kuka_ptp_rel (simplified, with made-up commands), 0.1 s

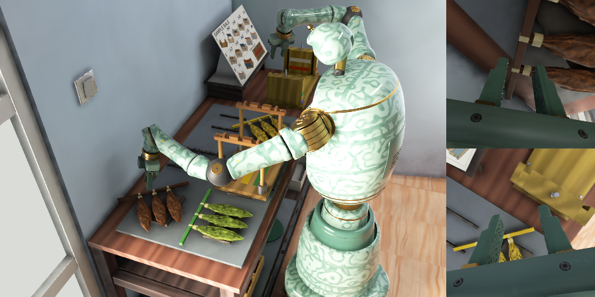R joints 139 59 -113 111 127 -111 119, 510 -334 294, 29 -20 -94, -57 -82 0, 42. L joints 68 43 -38 63 82 -115 -87, 622 477 83, 15 19 -97, -78 62 0, 30. Torso joints 257. Base. Camera -333 1303 1156, 47 -65 -60, -83 -56 -5

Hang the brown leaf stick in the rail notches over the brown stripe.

R: PTP_REL {A1 -0.04, A2 -0.06, A3 0.00, A4 -0.07, A5 -0.01, A6 0.02, A7 -0.03}
L: PTP_REL {A1 -0.39, A2 -0.85, A3 -0.04, A4 -2.55, A5 -1.92, A6 3.16, A7 -2.73}
